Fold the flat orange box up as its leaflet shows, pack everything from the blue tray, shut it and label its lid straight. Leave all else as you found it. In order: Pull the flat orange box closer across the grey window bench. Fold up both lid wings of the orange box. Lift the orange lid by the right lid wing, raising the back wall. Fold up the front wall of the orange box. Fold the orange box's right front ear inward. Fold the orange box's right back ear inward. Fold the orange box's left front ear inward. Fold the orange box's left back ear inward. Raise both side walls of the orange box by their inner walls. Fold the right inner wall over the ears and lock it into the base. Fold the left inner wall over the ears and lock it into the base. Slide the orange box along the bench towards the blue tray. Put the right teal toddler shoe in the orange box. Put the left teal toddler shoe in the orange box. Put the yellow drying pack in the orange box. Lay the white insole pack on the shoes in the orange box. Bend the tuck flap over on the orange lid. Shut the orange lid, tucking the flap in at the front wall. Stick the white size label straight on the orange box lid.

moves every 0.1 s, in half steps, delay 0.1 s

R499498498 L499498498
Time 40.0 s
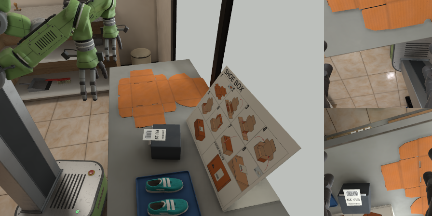C539 R439605419500600500505500600126t518426647i518574647m482574647r482426647e375570384 L437617516500600500495500400126t518574647i518426647m482426647r482574647e373574479

hold
Le501516502
Re500498500 Le505526503
hold
R497500500
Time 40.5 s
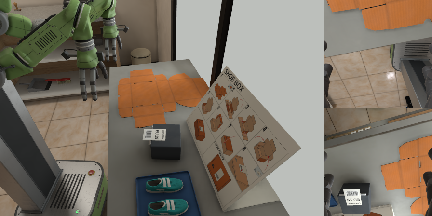C539 R439605419500600500505500600126t518426647i518574647m482574647r482426647e375569384 L437617516500600500495500400126t518574647i518426647m482426647r482574647e374576479

hold
hold
hold
B500503502
B501512510
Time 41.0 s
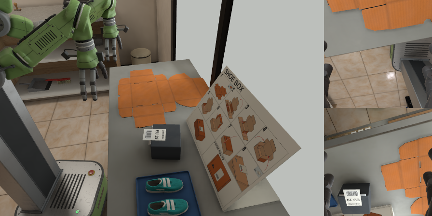C539 R439605419500600500505500600126t518426647i518574647m482574647r482426647e375569384 L437617516500600500495500400126t518574647i518426647m482426647r482574647e374577479

B502525522
B503537533
B504546541
B504551545
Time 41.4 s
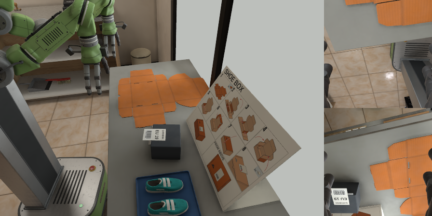C539 R440605432500600501499499600126t518426647i518574647m482574647r482426647e379569395 L433616529500600501501501400126t518574647i518426647m482426647r482574647e372577490

L497502505 B504551545
B503545541
B503536533
B502523521
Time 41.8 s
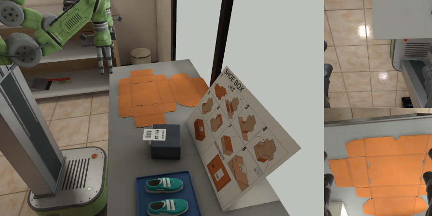C539 R440606469500600499486501599126t518426647i518574647m482574647r482426647e384569421 L421618564500600499514499401126t518574647i518426647m482426647r482574647e365577514

B501510509
hold
hold
hold
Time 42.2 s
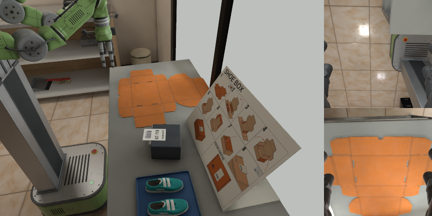C539 R439605477500600500482500598126t518426647i518574647m482574647r482426647e385570428 L416617572500600500518500402126t518574647i518426647m482426647r482574647e362577521

hold
hold
hold
hold
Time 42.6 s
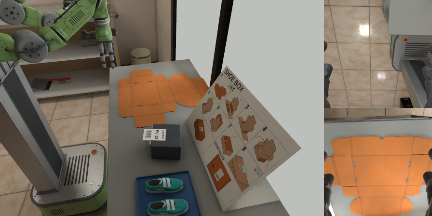C539 R440605477500600500482500598126t518426647i518574647m482574647r482426647e385569429 L416617572500600500518500402126t518574647i518426647m482426647r482574647e363577521

hold
hold
hold
L500500497499500498500
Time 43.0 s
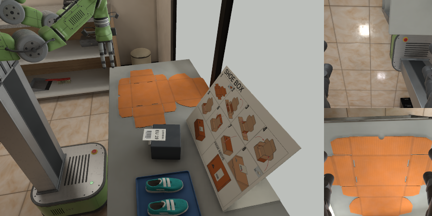C539 R439605477500600500482500598126t518426647i518574647m482574647r482426647e385569429 L416617572500600500518500402126t518574647i518426647m482426647r482574647e363577521

L506504495497500497500
L512506490496500495500
L518508485496500493500
L525510480494500490500
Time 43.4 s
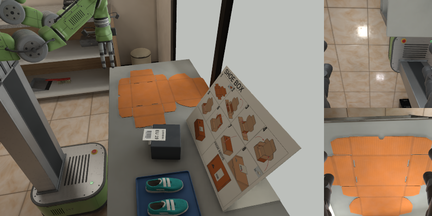C539 R439605477500600500482500598126t518426647i518574647m482574647r482426647e385569429 L418618571502600498518498402126t518574647i518426647m482426647r482574647e363577521

L529512476493502488500e497504497
L535514473491502486500e497502497
L540514470492500484500e496504495
L546516467489498481500e496506495
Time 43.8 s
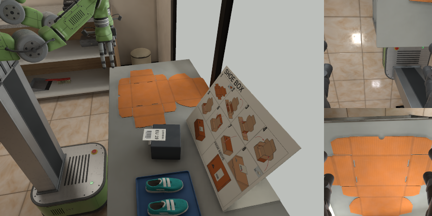C539 R439605477500600500482500598126t518426647i518574647m482574647r482426647e385569429 L425620566510599493516492402126t518574647i518426647m482426647r482574647e363578521

L549516465488500479500e496506495
L553516464488500476500e496508495
L559514461488498473500e495510494
L563514460490496472500e495510494
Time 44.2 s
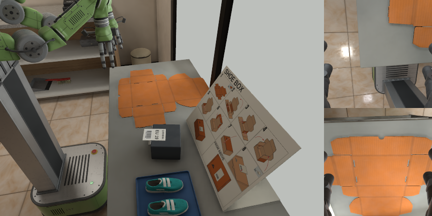C539 R439605477500600500482500598126t518426647i518574647m482574647r482426647e385569429 L436624559524596485515481403126t518574647i518426647m482426647r482574647e363579520

L565512462488496471500e495510494
L567510462489496468500e495510494
L569506464490494466500e494510492
L568506466490492466500e494512492
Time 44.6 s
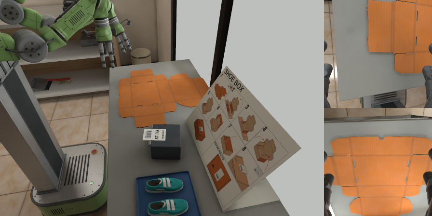C539 R439605477500600500482500598126t518426647i518574647m482574647r482426647e385570429 L451627551543588478512471405126t518574647i518426647m482426647r482574647e362581519

L568504472492490465500e494512492
L566500476493488464500e491512492
L564500480495486463500e490514491
L559500487498482463500e490514491
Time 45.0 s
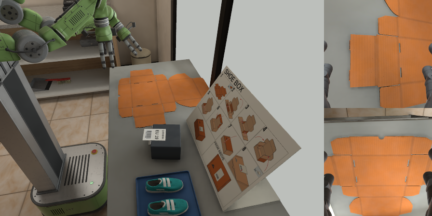C539 R439605477500600500482500598126t518426647i518574647m482574647r482426647e386570429 L467628545564574477511462408126t518574647i518426647m482426647r482574647e361583518

L555500494498480463500e490514491
L548498502501478463500e490514491
L542498509503476466500e488514492
Re501498502 L533500514504472468500e488516492
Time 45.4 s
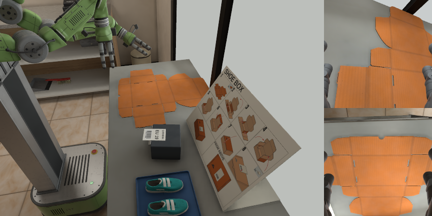C539 R439605477500600500482500598126t518426647i518574647m482574647r482426647e386570429 L480627544583555486512458410126t518574647i518426647m482426647r482574647e360586516

L524502522507470468500e488514492
L513504528508466470500e486512493
L500506534511464473500e486514493
L486508543511460475500
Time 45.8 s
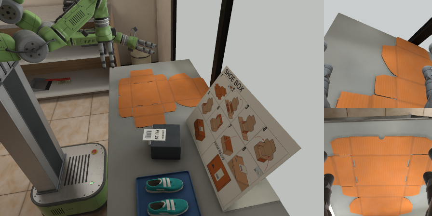C539 R439605477500600500482500598126t518426647i518574647m482574647r482426647e386570429 L486627549593535507522458412126t518574647i518426647m482426647r482574647e358589515

L472508554511456478500
L455508568508450478500
Re500498500 L434504586504444476500e485514494
L412498604498436473500e486512496
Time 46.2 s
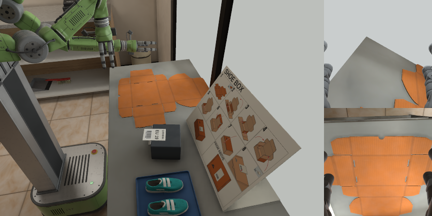C539 R439605477500600500482500598126t518426647i518574647m482574647r482426647e386570429 L481628561591519537542459419126t518574647i518426647m482426647r482574647e355591514

L393488618490428466500
L372480622484424456500
L360472619478420445500
L358470608475416435500
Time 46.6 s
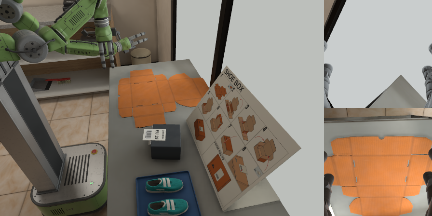C539 R439605477500600500482500598126t518426647i518574647m482574647r482426647e386570429 L459626586566504575562441449126t518574647i518426647m482426647r482574647e352593513

L364474587472416432500
L381488563472420438500
L410504536468424449500
L448522507460432468500
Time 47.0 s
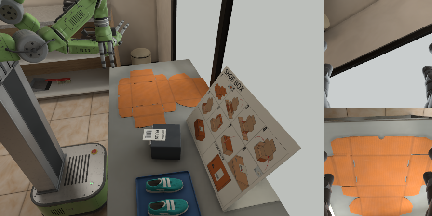C539 R439605477500600500482500598126t518426647i518574647m482574647r482426647e386570429 L430621606515503599543410496126t518574647i518426647m482426647r482574647e354593514

L489538478448446491500e570492528
L522542458439468512500e570496525
Re501500502 L545540447435488523500e568494522
L556530443438504526500e562488518
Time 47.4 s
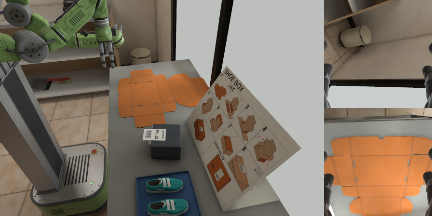C539 R439606477500600500482500598126t518426647i518574647m482574647r482426647e386570429 L424630603479536591528413541126t518574647i518426647m482426647r482574647e367592518

Re500498500 L561522439441514526500e560488515
L563516435442522525500e556486514
L564510433445526522500e551484512
Re501500502 L565504431447530518500e547486510
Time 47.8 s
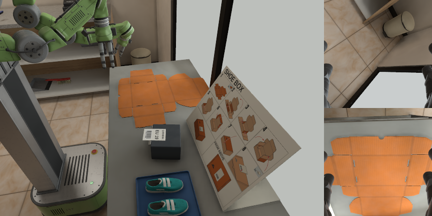C539 R439605477500600500482500598126t518426647i518574647m482574647r482426647e386570429 L437636590475566571547444568126t518574647i518426647m482426647r482574647e379590521

L563498429449534514500e545482507
L562492428452536511500e542480507
L559488427455538509500e541482505
Re501498502 L555482428458538506500e538486505
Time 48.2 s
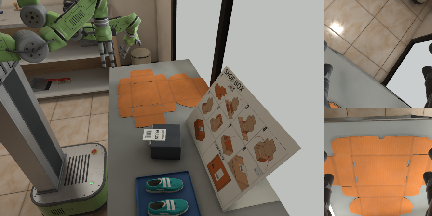C539 R439605477500600500482500598126t518426647i518574647m482574647r482426647e385570429 L450638574480585549569477569126t518574647i518426647m482426647r482574647e388586523

L550478429460538505500e535484505
L549476433463536502500e534482503
L541476437467534501500e530484501
L538474442472532500500e527484501
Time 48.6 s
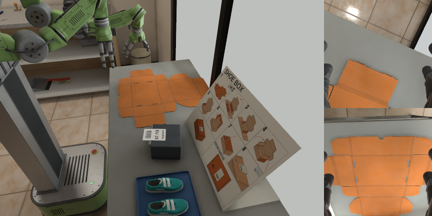C539 R439605477500600500482500598126t518426647i518574647m482574647r482426647e385570429 L462634559486595528586498551126t518574647i518426647m482426647r482574647e396583524

L532474448475530498500e523486502
L527476451477526498500e520488502
L522478458480522498500e518488500
L517480465485520497500e514490501
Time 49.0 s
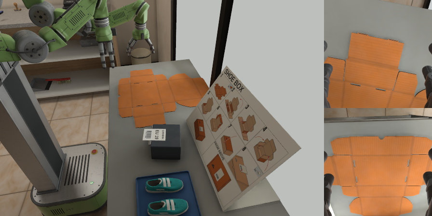C539 R439605477500600500482500598126t518426647i518574647m482574647r482426647e385570429 L469629547491599512595505531126t518574647i518426647m482426647r482574647e401580523

L514482473486516496500e511492501
L509486480490512498500e510494502
L506490485493508498500e508496501
Le506498501
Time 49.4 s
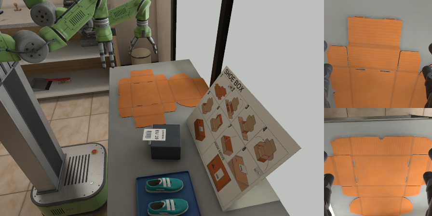C539 R439605477500600500482500598126t518426647i518574647m482574647r482426647e385570429 L473626541493600503598506518126t518574647i518426647m482426647r482574647e403578523

hold
L499498498
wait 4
L496498498
L494496499
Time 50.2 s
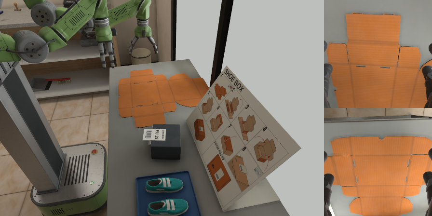C539 R439605477500600500482500598126t518426647i518574647m482574647r482426647e385570429 L473626540494600502598506517126t518574647i518426647m482426647r482574647e403578523

hold
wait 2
R497500500
R496502501501500502500
R492504506505502503500
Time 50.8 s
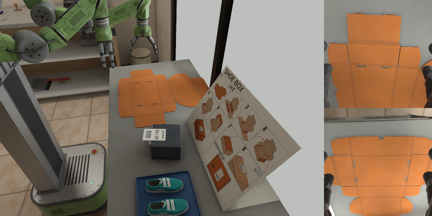C539 R439606477500600500482500598126t518426647i518574647m482574647r482426647e385570429 L473625540494600502598506516126t518574647i518426647m482426647r482574647e403578523

R489508512509502508500e500498497
R484510516513502510500e499498496
R483512520516504513500
R479514525520504515500
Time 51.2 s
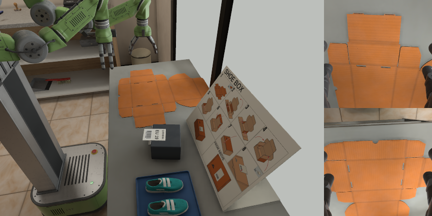C539 R437607480495600506484493598126t518426647i518574647m482574647r482426647e385570428 L473625540494600502598506517126t518574647i518426647m482426647r482574647e403578523

R479512531525506518500
R478512536528508521500e499508493
R479508541531510521500e498506491
R479504544536512522500e497510490
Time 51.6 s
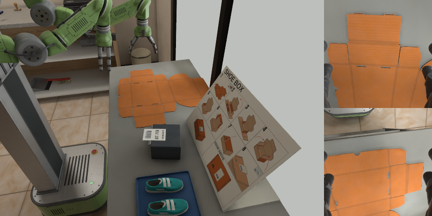C539 R433610487483596523490475596126t518426647i518574647m482574647r482426647e385572427 L473625540494600502598506517126t518574647i518426647m482426647r482574647e403578523

R483498548539514522500e495512488
R490490550543518524500e497512490
R498482551546522524500e495514488
R508474548549526524500e494516487 L499500498
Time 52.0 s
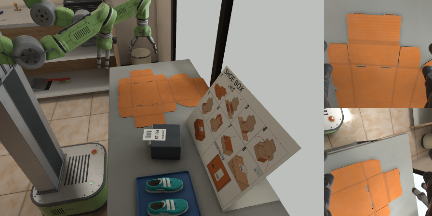C539 R429609499472582550506449586126t518426647i518574647m482574647r482426647e384574425 L473625540494600502598506517126t518574647i518426647m482426647r482574647e403578523

R523466543550530523500
R541460536553536523500
R554454528555542522500e488514486
R567450517555546522500e483510486
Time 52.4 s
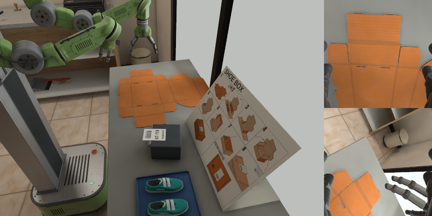C539 R434602509474553581533426559126t518426647i518574647m482574647r482426647e383578422 L473625540494600502598506516126t518574647i518426647m482426647r482574647e403578523

R573450509555550525500e483512488
R576450504556552529500e481516490
R574454498554552533500
R573466491549552540500
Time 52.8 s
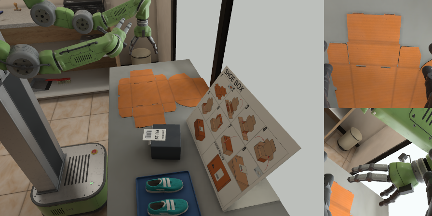C539 R450590513499514599560421512126t518426647i518574647m482574647r482426647e380580420 L473625540494600502598506517126t518574647i518426647m482426647r482574647e403578523

R574482480546554545500e478510492
R575506469542556551500e478506492
R575536456536556556500e478508492
R571568441530558561500e480510491
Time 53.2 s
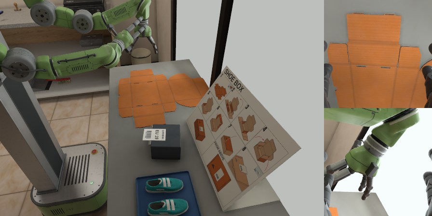C539 R468585509537488592577449463126t518426647i518574647m482574647r482426647e376582418 L473625540494600502598506517126t518574647i518426647m482426647r482574647e403578523

R562596430525558565500e480510491
R553622422519558567500e482508491
R545628416511558566500e491510495
R547620409503558560500
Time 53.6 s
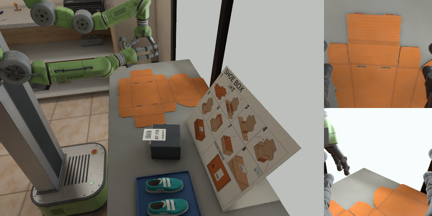C539 R484604494574499568567494426126t518426647i518574647m482574647r482426647e372584416 L473626540494600502598506517126t518574647i518426647m482426647r482574647e403578523

R556596401498558551500
R566566398496558542500e530512517 Le503498500
R568546391495560538500
R560534390495560538500
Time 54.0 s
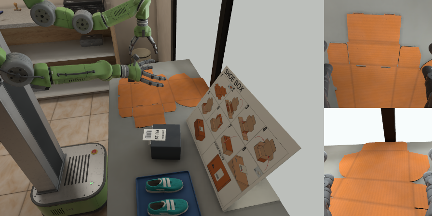C539 R496627473589530534530514406126t518426647i518574647m482574647r482426647e374586418 L473625540494600502598506517126t518574647i518426647m482426647r482574647e403578523

R547524391497558537500
R531522396500556534500
R516516403503556534500
R505512412505556535500
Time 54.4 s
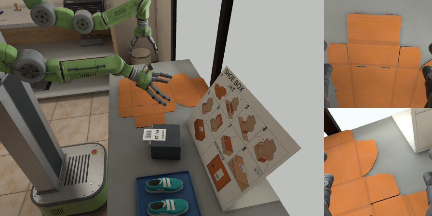C539 R507634450585553497486516402126t518426647i518574647m482574647r482426647e384584422 L473626540494600502598506517126t518574647i518426647m482426647r482574647e403578523

R496508423507552533500
R488504432508550532500
R481500446511548532500
R475496458514546530500
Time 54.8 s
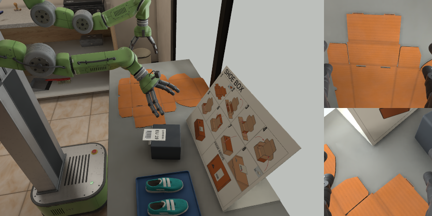C539 R506638432563572472448513415126t518426647i518574647m482574647r482426647e394580424 L473625540494600502598506517126t518574647i518426647m482426647r482574647e403578523

R473492468516542528500
R472488476517540527500
R474484488518538524500
R476484494518536522500
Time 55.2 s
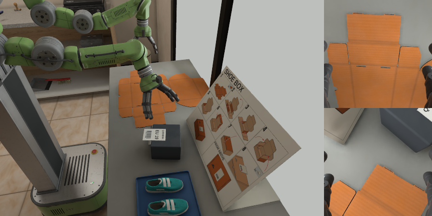C539 R500638425537587466423508437126t518426647i518574647m482574647r482426647e403574425 L473625540494600502598506517126t518574647i518426647m482426647r482574647e403578523

R477482501518534522500
R480478507519530520500
R483476511520528517500
R486476514520524515500
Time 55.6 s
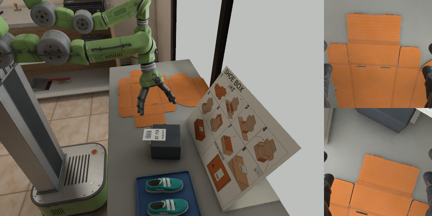C539 R495635425515595472409502458126t518426647i518574647m482574647r482426647e410569425 L473626540494600502598506517126t518574647i518426647m482426647r482574647e403578523

R487478516519522513500
R490478519517520512500
R493478519516516510500
R494480518515514508500
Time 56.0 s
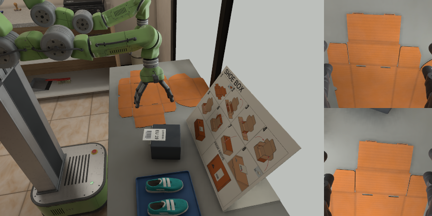C539 R492630429502599484403498474126t518426647i518574647m482574647r482426647e414565424 L473625540494600502598506517126t518574647i518426647m482426647r482574647e403578523

R494482518514512507500
R496484517511508507500
R496488511508506504500
R498492507507504502500
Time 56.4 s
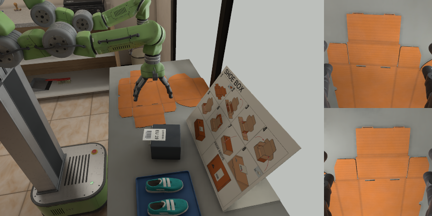C539 R491627433496600494402495482126t518426647i518574647m482574647r482426647e417562424 L473625540494600502598506517126t518574647i518426647m482426647r482574647e403578523

R497496503
R497496500
hold
hold
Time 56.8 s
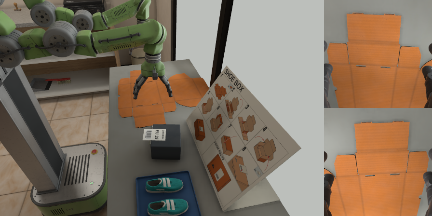C539 R491626434495600497402494484126t518426647i518574647m482574647r482426647e418562424 L473625540494600502598506517126t518574647i518426647m482426647r482574647e403578523

hold
hold
hold
R494498499
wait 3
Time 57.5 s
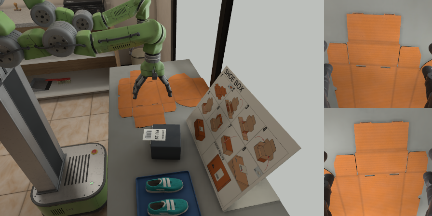C539 R490626434495600497402494484126t518426647i518574647m482574647r482426647e417562424 L473626540494600502598506517126t518574647i518426647m482426647r482574647e403578523

R500502500t500501501i500498501m500498501r500502501 L499502498t500499501i500502501m500502501r500498501
R502508499t500507502i500490503m500490503r500510503 L500508500t500493502i500510503m500510503r500490503
R502510499t500502500i500498500m500498500r500502500e508516501 L500510500t500498500i500502500m500502500r500498500e504500502
R500510500t500503499i500497499m500497499r500503499e506512501 L500510500t500497499i500503499m500503499r500497499e507502502
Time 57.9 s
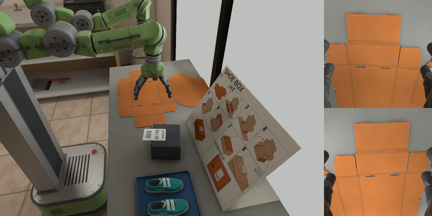C539 R491627434494600497402494484123t518430648i518569648m482569648r482431648e418562424 L473627540494600502598506516123t518570648i518431648m482431648r482569648e403578523

R500512500t500501498i500500498m500500498r500500498e504502502 L500510500t500499498i500500498m500500498r500500498e507506502
R500510500t500503499i500498499m500498499r500502499 L500510500t500497499i500502499m500502499r500498499
R500510500t500504500i500496500m500496500r500504500 L500510500t500496500i500504500m500504500r500496500
R501510502t500503501i500495501m500495501r500505501 L500510500t500497501i500505501m500505501r500495501
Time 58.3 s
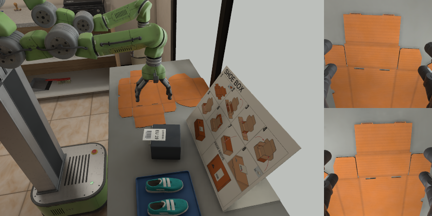C539 R491629434494600497402494484119t518432646i518567647m482567647r482433647e418564424 L474629540494600502598506516119t518568646i518433647m482433647r482567647e403579523

R501510502t500513503i500481503m500481503r500519503 L501510502500500500500t500487503i500520503m500520503r500480503
R502510499t500503500i500497500m500497500r500503500 L500510500t500497500i500503500m500503500r500497500
R502510499t500501499i500499499m500499499r500501499 L500510500t500499499i500501499m500501499r500499499
R500510500t500498498i500502498m500502498r500498498 L502510499t500502498i500497498m500497498r500502498
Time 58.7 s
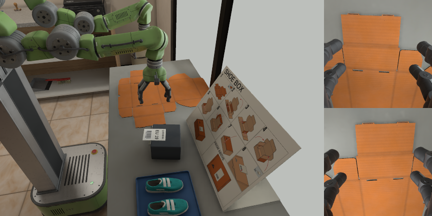C539 R492632434494600497402494484100t518440648i518557648m482557648r482443648e419565424 L475632540493600502598506516100t518560648i518444648m482444648r482556648e404580524

R501512502t500502499 L503512500t500498500
R503512500t500505500i500497499m500497499r500503499 L503512500t500495500i500503499m500503499r500497499
R507516502i500497500m500497500r500503500 L507516502i500503500m500503500r500497500
R511518501t500513501i500483501m500483501r500517501 L510518502t500487500i500517501m500517501r500483501
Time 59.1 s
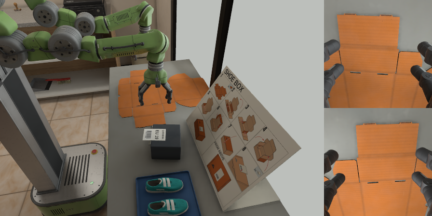C539 R493635434494600497402494484098t518442647i518556647m482556647r482444647e420566424 L476635540493600502598506516099t518558647i518443647m482443647r482556647e404581524

R508514501t500502500i500499500m500499500r500501500 L507512502t500498500i500501500m500501500r500499500
Rt500509500i500486500m500486500r500514500 Lt500491500i500515500m500515500r500486500
Rt500496499i500507499m500507499r500493499 Lt500504499i500493499m500493499r500508499
hold
